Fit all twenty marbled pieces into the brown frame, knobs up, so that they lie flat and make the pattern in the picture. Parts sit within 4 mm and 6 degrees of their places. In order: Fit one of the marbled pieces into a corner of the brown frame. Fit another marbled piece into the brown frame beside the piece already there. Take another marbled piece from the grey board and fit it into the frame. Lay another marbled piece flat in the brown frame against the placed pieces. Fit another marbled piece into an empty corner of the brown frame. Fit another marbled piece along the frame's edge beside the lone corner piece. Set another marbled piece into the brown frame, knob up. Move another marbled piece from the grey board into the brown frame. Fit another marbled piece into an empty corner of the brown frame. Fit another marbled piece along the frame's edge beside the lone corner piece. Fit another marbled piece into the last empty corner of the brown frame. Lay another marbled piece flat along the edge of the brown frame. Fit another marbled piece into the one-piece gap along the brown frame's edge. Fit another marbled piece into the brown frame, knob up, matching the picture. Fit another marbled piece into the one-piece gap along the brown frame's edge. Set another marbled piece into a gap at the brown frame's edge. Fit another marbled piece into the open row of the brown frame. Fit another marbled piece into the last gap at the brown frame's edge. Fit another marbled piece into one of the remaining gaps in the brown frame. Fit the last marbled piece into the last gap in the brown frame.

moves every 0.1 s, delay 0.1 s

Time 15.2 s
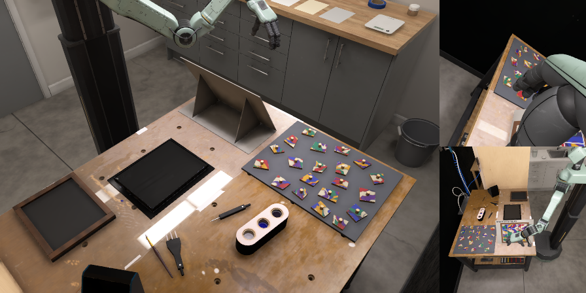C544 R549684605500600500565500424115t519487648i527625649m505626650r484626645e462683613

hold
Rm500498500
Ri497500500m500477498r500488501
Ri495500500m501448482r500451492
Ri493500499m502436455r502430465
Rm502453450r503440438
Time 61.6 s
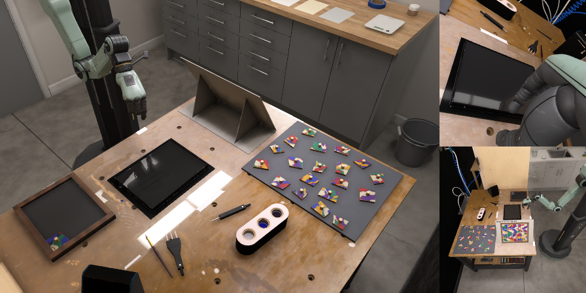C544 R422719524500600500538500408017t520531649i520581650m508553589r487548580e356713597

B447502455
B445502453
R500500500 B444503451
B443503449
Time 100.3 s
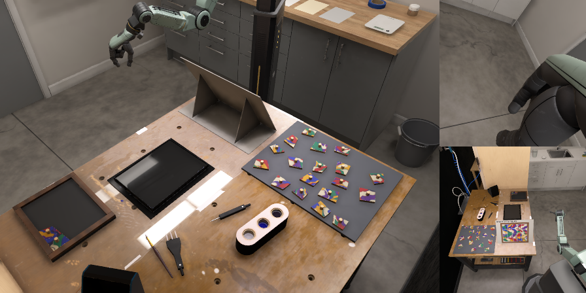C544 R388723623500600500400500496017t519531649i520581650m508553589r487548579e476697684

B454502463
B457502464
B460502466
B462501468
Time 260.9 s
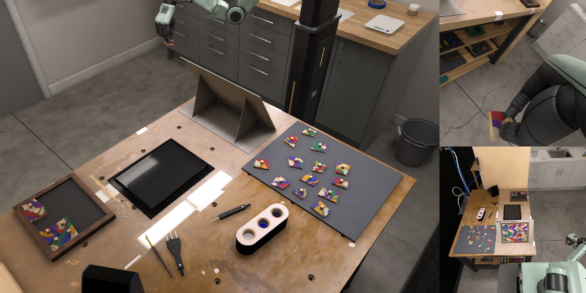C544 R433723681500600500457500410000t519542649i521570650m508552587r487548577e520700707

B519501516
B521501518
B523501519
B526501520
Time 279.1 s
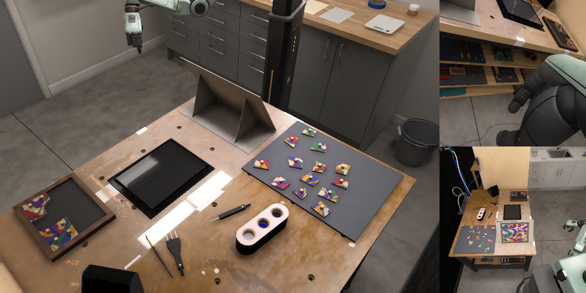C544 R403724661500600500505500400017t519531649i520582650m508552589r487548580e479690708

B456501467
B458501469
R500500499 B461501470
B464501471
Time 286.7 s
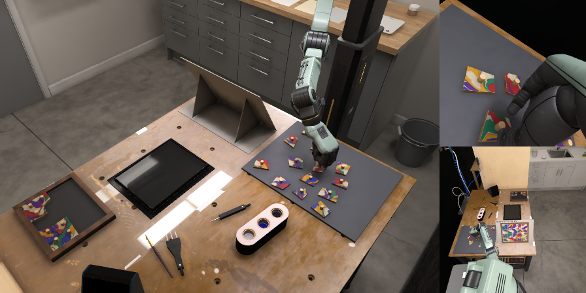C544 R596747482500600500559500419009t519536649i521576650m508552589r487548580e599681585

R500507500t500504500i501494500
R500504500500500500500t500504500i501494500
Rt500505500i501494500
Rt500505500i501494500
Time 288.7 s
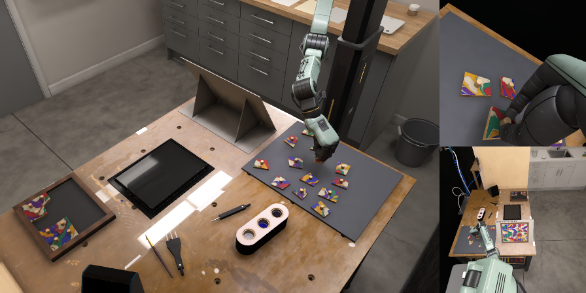C544 R594737486500600499556500417001t519541649i522568651m508552586r487548577e600689592

R488487529501510500500
R485487533501511500500
R482487536501512500500
R476487541501515500500
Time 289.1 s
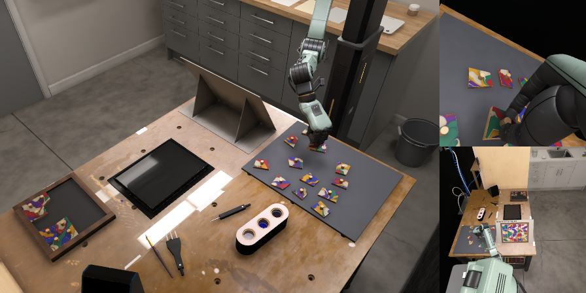C544 R588731500499600499542499409001t519541649i522568651m508552586r487548577e601700605

R471486547501518499500
R465486550501520500500
R462487551501521500500
R460489550501522500500
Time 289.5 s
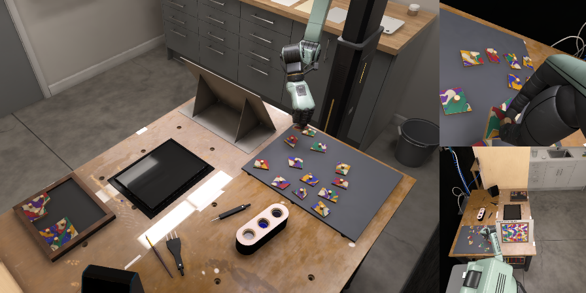C544 R575725521500600498514498401001t519541649i522568651m508552586r487548577e600710620

R457491549502523500500
R456493549502524500500
R455494548501524500500
R455494548501524500500
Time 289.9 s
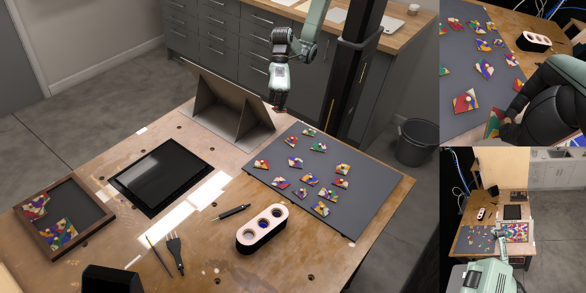C544 R556721543500600499478499402001t519541649i522568651m508552586r487548577e599714632

R455496548502524500500
R454497547502524500500
R454498547501524500500
R454499548501524501500
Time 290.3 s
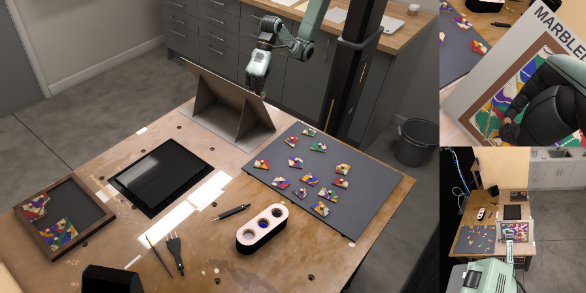C544 R536719564501600499445499417001t519541649i522568651m508552586r487548577e597715639

R455499549501524501500
R456500550501524501500
R456501550502524500500
R457501550501524500500
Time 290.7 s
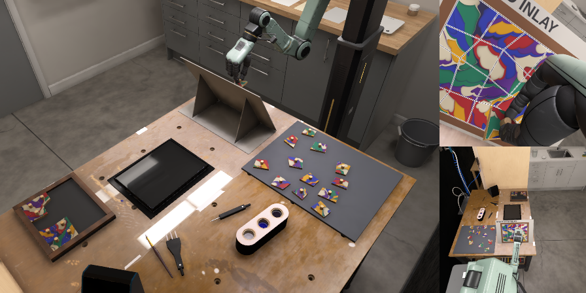C544 R517719586500600499418500442001t519541649i522568651m508552586r487548577e593716644

R458501551501524501500
R459502552501524501500
R460502553501524501500
R461502554501523501500
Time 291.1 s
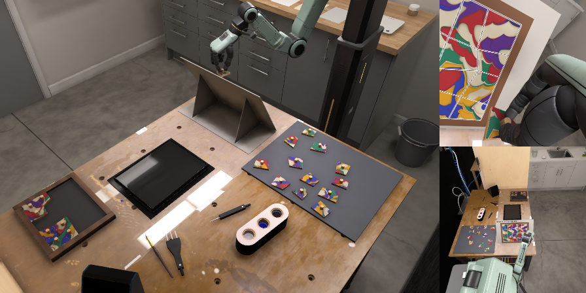C544 R498719609501600499403500475001t519541649i522568651m508552586r487548577e588714649

R462502555501522501500
R463502556501523500500
R465502557502523500500
R467502558502522501500
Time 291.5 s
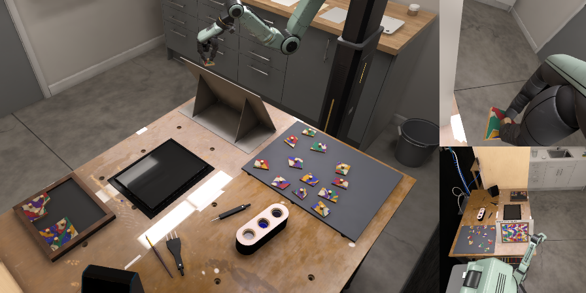C544 R482720633501600499401501510001t519541649i522568651m508552586r487548577e579711653

R468502558501522501500
R469502559501522501500
R470502560501522501500
R472502560501522501500
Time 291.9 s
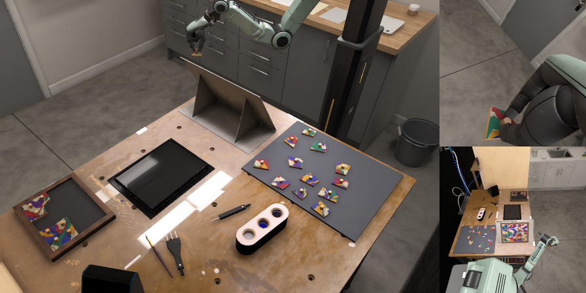C544 R468721659501600499409501542001t519541649i522568651m508552586r487548577e570707659

R473502561501522501500
R474502562501522500500
R476502562501522500500
R479501555502519501500
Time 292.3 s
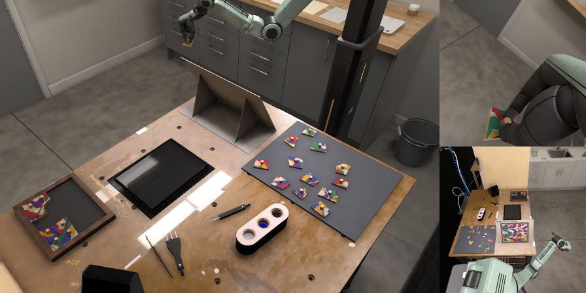C544 R457722686501600498429502570001t519541649i522568651m508552586r487548577e558698667

R484500542502514501500
R490500526501509501500
R496499512
hold
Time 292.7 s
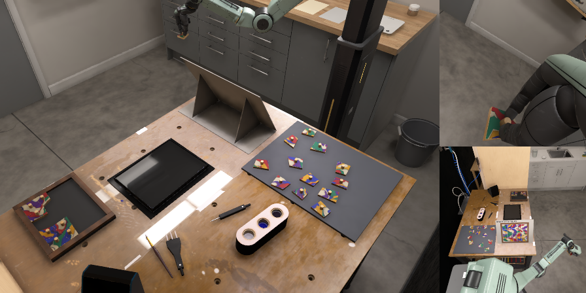C544 R451723702500600499443501582001t519541649i522568651m508552586r487548577e553693671

hold
hold
B502500500
B509500500
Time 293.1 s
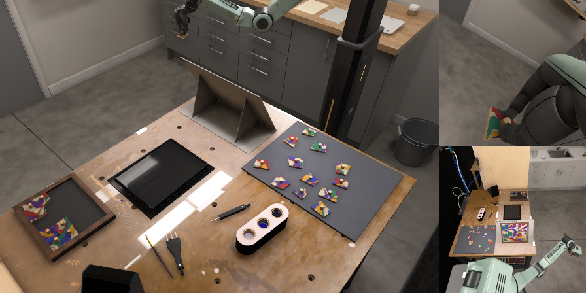C544 R451723702500600500443500582001t519541649i522568651m508552586r487548577e553693671

B519500500
B529500500
B537500501
B544500501
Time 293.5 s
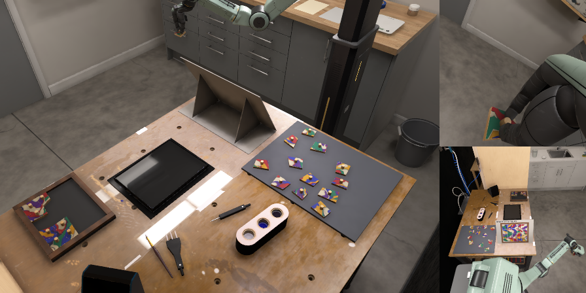C544 R443722708499600500443500582001t519541649i522568651m508552586r487548577e543693679

B550500500
B555500500
B557500500
B558500500
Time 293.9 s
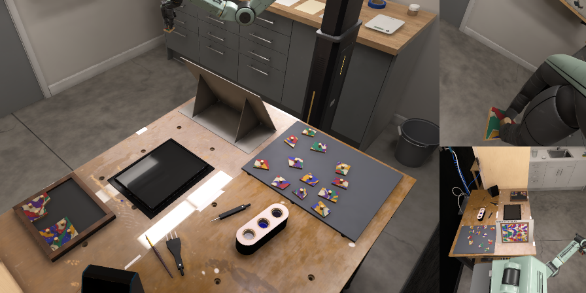C544 R426722723500600500443500582001t519541649i522568651m508552586r487548577e525693694

B557500500
B555500501
B551500500
B545500500
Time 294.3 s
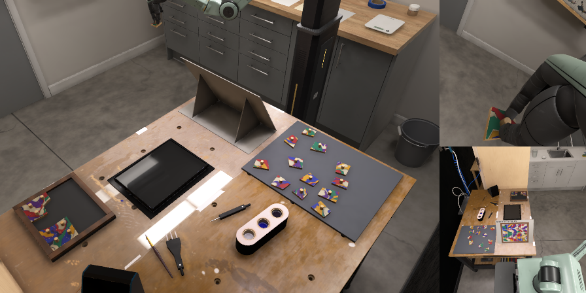C544 R406723739500600500443500582001t519541649i522568651m508552586r487548577e506693710

B537500500
B529500500
B520500500
B510500500
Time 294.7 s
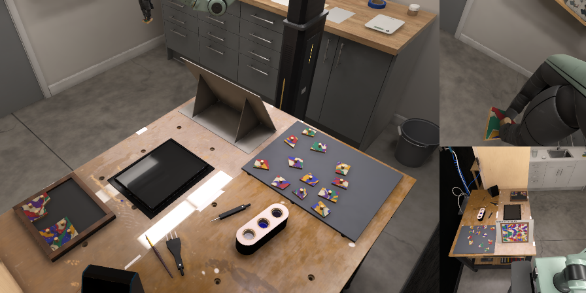C544 R394723750500600500443500582001t519541649i522568651m508552586r487548577e496693719

B503500501
B503500504
B507500508
B511500511
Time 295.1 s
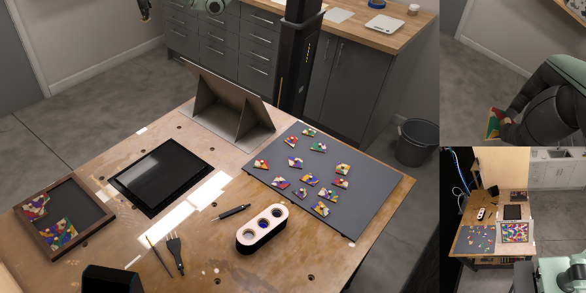C544 R393722749500600500442500581001t519541649i522568651m508552586r487548577e494693719

B514500515
B518500519
B521501523
R500500499 B524501527
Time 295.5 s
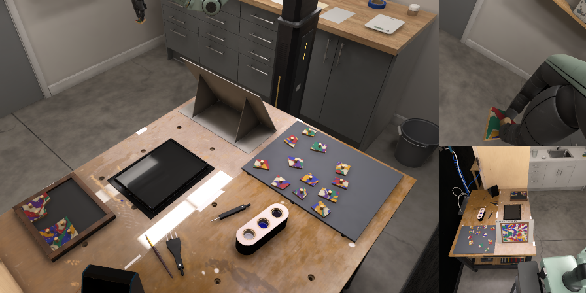C544 R384723744500600500438500579001t519541649i522568651m508552586r487548577e487693719

B528501529
R499501500 B532501532
B535501536
B538502540
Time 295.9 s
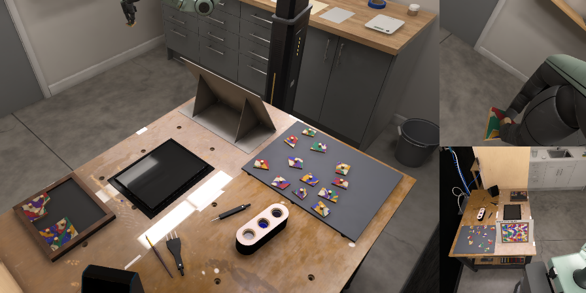C544 R370723732500600500431500572001t519541649i522568651m508552586r487548577e474693717

R500500499 B540502543
B543502544
B546502547
R499500500 B548502551
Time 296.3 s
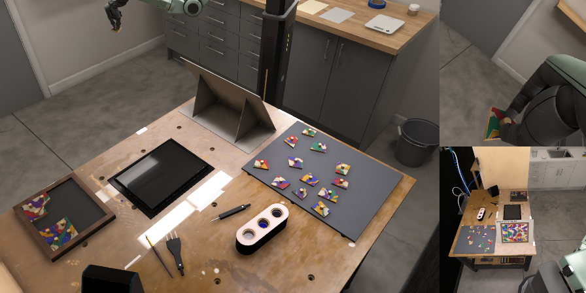C544 R353723714500600500421500562001t519541649i522568651m508552586r487548577e457693713

B551503553
B553503556
B555503556
B557503559
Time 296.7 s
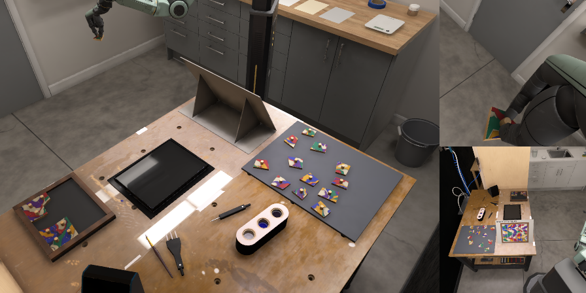C544 R334723688500600500412500547001t519541649i522568651m508552586r487548577e437693705

B559504562
B560504563
B562504563
B563504565
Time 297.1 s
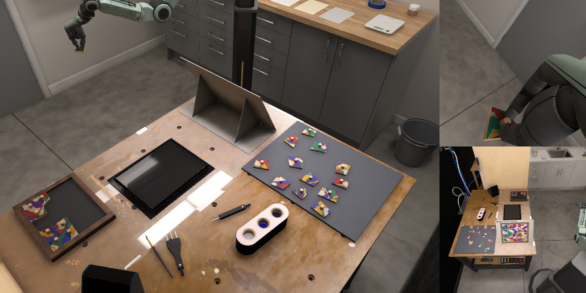C544 R319723655500600500404500529001t519541649i522568651m508552586r487548577e416693692

R500500499 B564504566
B565504567
B565505569
B565505569
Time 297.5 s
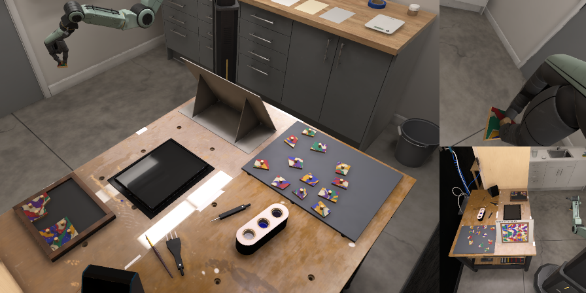C544 R310723617500600500400500508001t519541649i522568651m508552586r487548577e397693673

B566505567
B566505567
B565505567
B565505567
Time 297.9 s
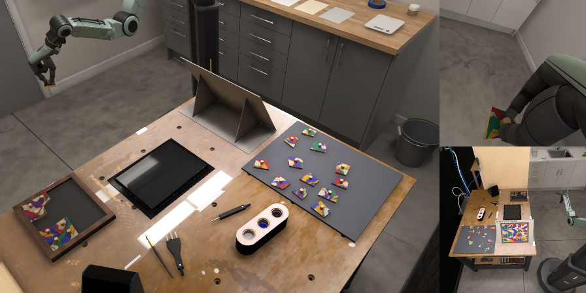C544 R310723576500600500401500486000t519541649i522568651m508552586r487548577e383693650

B565505567
B564505565
B563504563
B562504562
